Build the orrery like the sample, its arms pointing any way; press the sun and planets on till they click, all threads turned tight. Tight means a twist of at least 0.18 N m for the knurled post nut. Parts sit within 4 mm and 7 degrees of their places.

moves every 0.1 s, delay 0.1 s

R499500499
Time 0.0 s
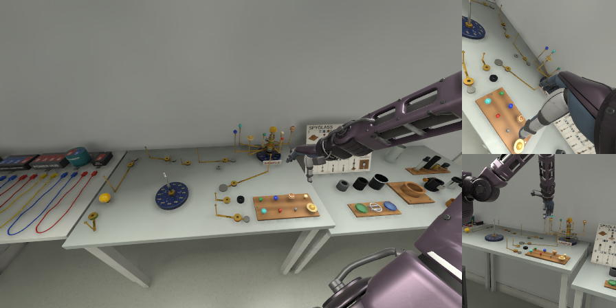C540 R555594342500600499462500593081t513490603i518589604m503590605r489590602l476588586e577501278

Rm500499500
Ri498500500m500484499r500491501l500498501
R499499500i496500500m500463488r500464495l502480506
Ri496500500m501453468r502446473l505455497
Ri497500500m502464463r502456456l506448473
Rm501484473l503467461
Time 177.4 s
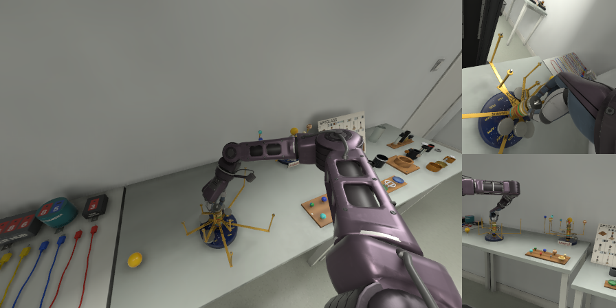C540 R486622325501600500419500441012t511521604i514556605m506536560r492534553l482533548e563557319

R500499499501543501500m500500497r500500498
R500500499501537500500t505516495r500500498l500500498
R500500499500535500500m500500497r500500498e508486495
R500500498499535500500e511502495
R500500498500535500500t504517495m500500497r500500498l500501498
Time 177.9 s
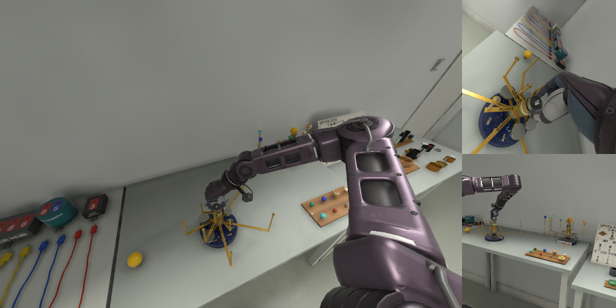C540 R487622325501600500400501504012t512521604i513556605m506536556r492534551l482533546e569549316

R500500498501536500500
R500500498501543500500
R500499499501551500500m500501499r500501499l500501498
R500499499501556500500
R499499499501554500500e464506516
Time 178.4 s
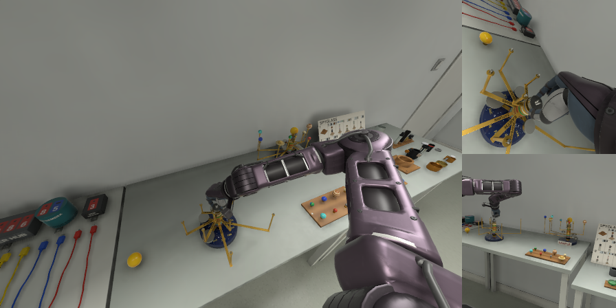C540 R486621325500600499427501569012t512522604i513556605m506537553r492534548l482535543e567558317

R499499498501537500500
Rt504516496m500501500r500501499
hold
hold
hold
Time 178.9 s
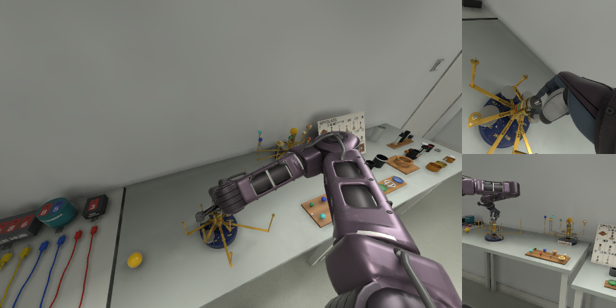C540 R486622325500600500462500592013t512522604i513556605m506538553r492535547l482535543e559559320

R499499499500494500500t502508498i501491498e503491499
R499499499500484500500t499500500i500500501
R500500498500468500500t500498500i500502500
R500500498500454500500t500497500i501504500e527486487
R500500499500447500500t500495500i501504499m500499502r500500501l500500501
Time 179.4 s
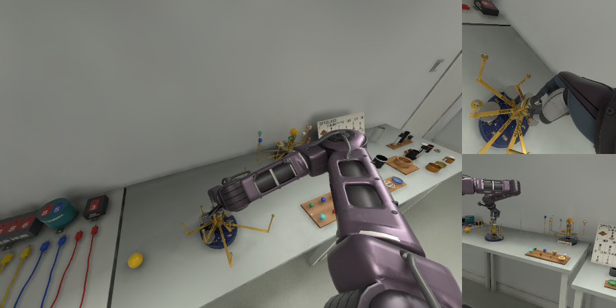C540 R486623325500600500437500577017t512519604i512559606m506538553r492535547l482535543e566556318

R499500499499447500500t500496500i500503499m500499505r500498503l500498504
R498499499500457500500t500498500r500499505l500499503
R498498500500467501500m500500505r500499503l501499505
R499498500500474501500m499500505r500500502
R499499501501476500500r500500502l501499503e495494501
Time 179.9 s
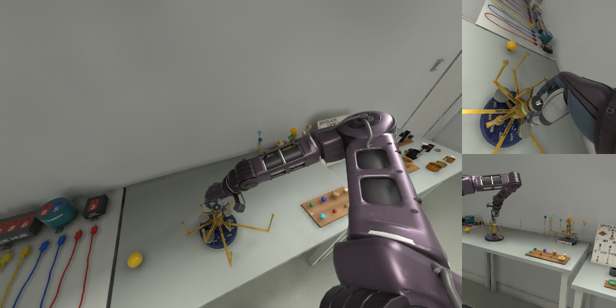C540 R486622325500600499401501514022t512516604i513563605m506537559r492534552l482533547e564541317

R499500500501473500500m500500503l500499502e508524501
R500500498500464500500i500499500r500500502l500500501
R500499498499456500500m500500501r500500502l500500501
R499499498499450500500
R498499498499448501500
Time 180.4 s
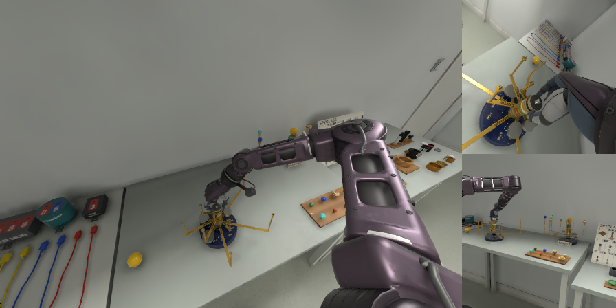C540 R486622325501600500409501458021t512516604i513563605m505537562r492534555l482533550e563554319

R498499498500463501500
R499499498500483501500
hold
hold
R500500499
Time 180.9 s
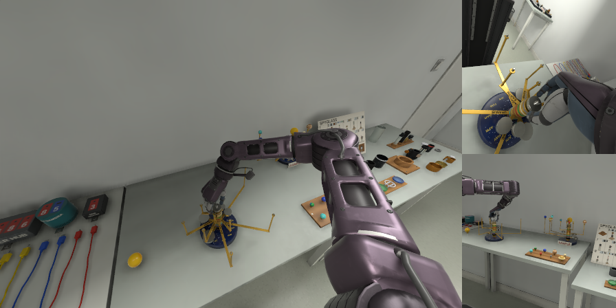C540 R486622325499600499434499425021t512516604i513562605m505537562r492534555l482533550e558558321

hold
Rt500505500i500496500
hold
hold
Rt500501500i500496500
R499500499500502499500t501499500
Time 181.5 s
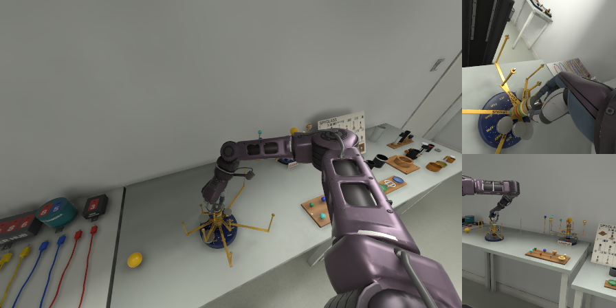C540 R486622325499600500434499425016t512519604i513559605m505537562r492534555l482533550e558558321

R499500499500506499500i500498500
R499500499501512500500t501507499i501495499m500500499
R500500499501527500500t501514497i501489497m500500497r500500498l500500498e518491493
R501500499500542500500t502519495i502484495
R500499498500546500500i502484495m500500497r500500497l501500498
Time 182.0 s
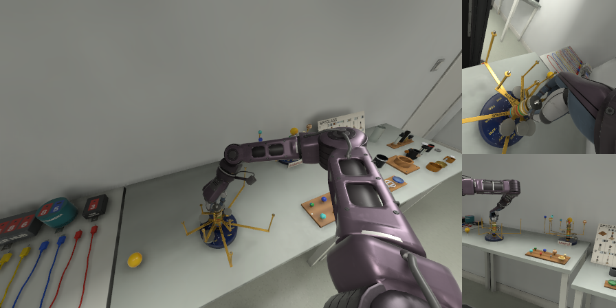C540 R486622325501600500413501451013t511521604i513557605m505537560r492534554l482533549e564555319

R500499498500540500500i503483495m500500497l501501498e514476492
R500499498500535500500r500500498
R500499498500532500500t505517496i502483495m500500497r500500498l500500498e503482496
R499499497500531500500r500500498l500500498e509501496
R499500498500531500500
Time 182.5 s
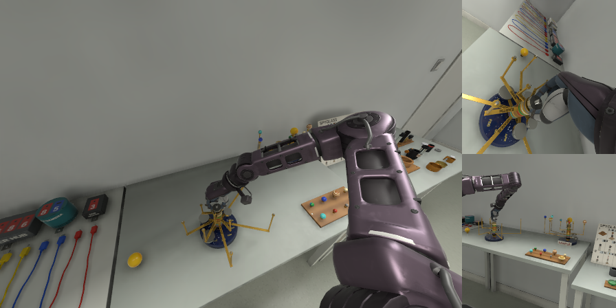C540 R487622325501600500400501510013t510522604i514557605m505537556r492534551l482533546e568547316

R500500498501533500500t506517495m500500498r500500498l500500498
R500500498501540500500
R499499499501549500500
R499499499501555500500m500501498r499501499l500501499e480521511
R499499499501556500500e464509515
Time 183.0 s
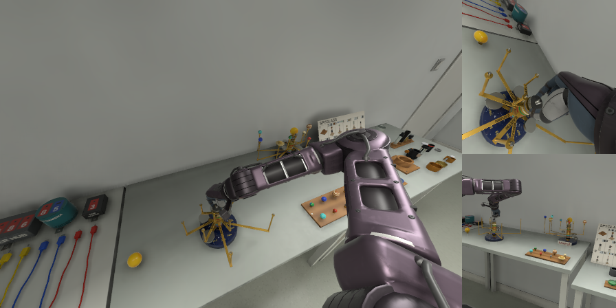C540 R486622325500600499432501573012t512522604i513557605m505537554r492534548l482534544e567557317

R499499499501540500500e469500513
R499499499501520500500
Rr500501499l500501499
hold
R499499499t503512497i501487496r500501499
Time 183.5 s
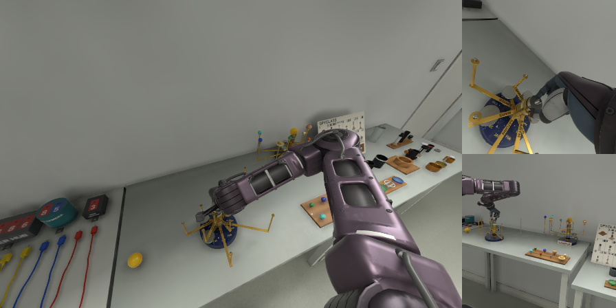C540 R486622325499600500462500592013t513522604i513557605m505538552r491535547l482535543e559558321

R499499499500498499500t502506498i501493498
R499499499500491499500t500501500i500499500
R499500499500480500500t500499500i501502500r500499501l500499501e515493494
R500500499500464500500t500497500i501504500
R500500499500451500500t500497500
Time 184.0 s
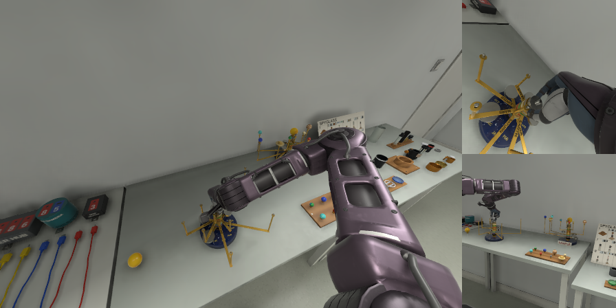C540 R486622325500600499440501580017t513519604i513560605m505538552r492535548l481535543e564555319

R500500499500446500500e521480489
R499499499500449501500t500498500i500501500m500499504r500500502l500500501
R498498499500459501500i499501500m500498506r500499503e492466499
R498498500500470501500m500499506r500499503l501499504
R499499501500476500500m500500505r500500505l501499504e486479502
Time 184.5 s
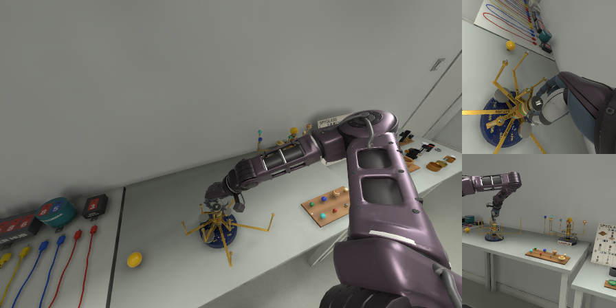C540 R486622325500600499401500516020t513517604i513562605m505536558r492534550l481534545e565542316

R500500501501477500500m500501504r500500504l500500503
R499500499500472500500m500500503l500500501e509529502
R500500498500463500500m500500502r500500502l500500501e510546503
R500499498499455500500
R500499498500448500500l500500501
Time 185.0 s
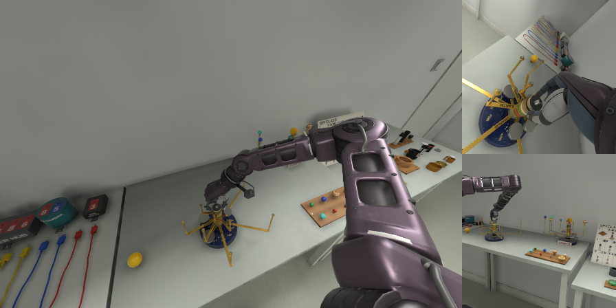C540 R486622325501600500407501463020t513516604i513562605m505536562r492534555l482533549e565553318

R498499498500450501500
R498499498500467501500
Rl501499501
R501500499500497500500
hold
